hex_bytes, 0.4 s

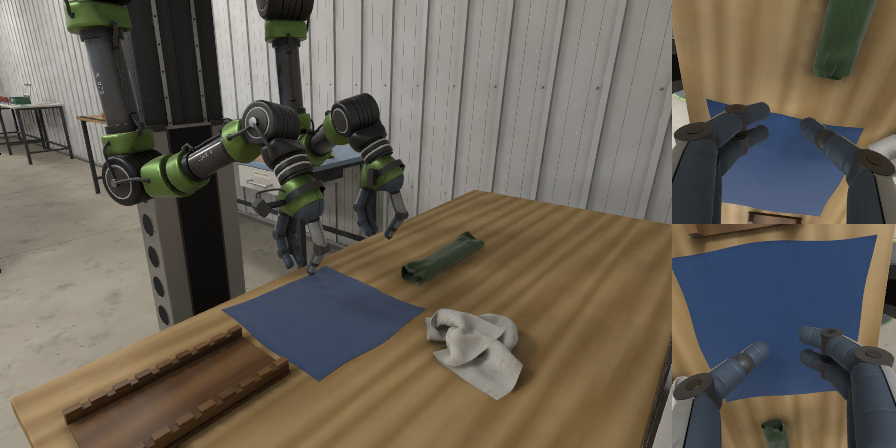R -62 306 661, -2 100 2, -69 -2 72, 27, tips 0 -22 145, 12 21 147, -12 21 147. L 87 306 819, -2 100 2, 76 3 -64, 26, tips 0 23 145, 12 -21 146, -12 -21 147. Base. Camera 1279, 0 34 94, 100 1 0

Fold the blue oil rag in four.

7FF7FC802800800800CAC800800800800800800800800800800800800800800800CB88008008008008008008008008008104CC7FF
